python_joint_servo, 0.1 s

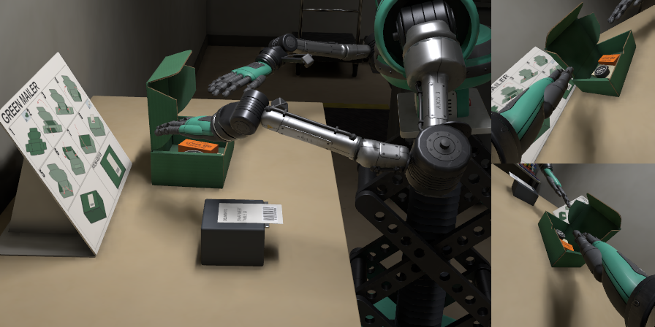R joints 15 48 -24 121 73 -43 -29, 448 -82 857, 22 36 -90, 47 78 43, 29, tips 55 104 74, 27 144 97, 4 153 102, -18 147 96, -40 122 86. L joints -9 53 19 114 88 -55 -37, 467 321 883, 24 -21 -95, -74 59 -32, 28, tips 55 -104 74, 27 -143 97, 4 -151 106, -18 -145 97, -40 -123 85. Torso joints 231. Base. Camera 172 1639 1446, 14 -91 -39, -99 -16 2
right.servo_j([0.261, 0.832, -0.417, 2.118, 1.275, -0.753, -0.513])
right.gripper.move(0.029)
right.move_thumb(0.055, 0.104, 0.074)
right.move_index(0.027, 0.144, 0.097)
right.move_middle(0.004, 0.153, 0.102)
right.move_ring(-0.018, 0.147, 0.096)
right.move_little(-0.040, 0.122, 0.086)
left.servo_j([-0.154, 0.920, 0.334, 1.991, 1.533, -0.960, -0.643])
left.gripper.move(0.028)
left.move_thumb(0.055, -0.104, 0.074)
left.move_index(0.027, -0.143, 0.097)
left.move_middle(0.004, -0.151, 0.106)
left.move_ring(-0.018, -0.145, 0.097)
left.move_little(-0.040, -0.123, 0.085)
torso.move(0.231)
base.move(0.000, 0.000, 0.000)

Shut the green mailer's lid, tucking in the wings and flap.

right.servo_j([0.385, 0.824, -0.395, 1.958, 1.499, -0.844, -0.697])
right.move_little(-0.040, 0.122, 0.085)
left.servo_j([0.093, 0.950, 0.161, 1.790, 1.665, -1.021, -0.817])
left.move_thumb(0.056, -0.104, 0.075)
left.move_middle(0.004, -0.153, 0.102)
left.move_little(-0.040, -0.123, 0.084)
torso.move(0.230)
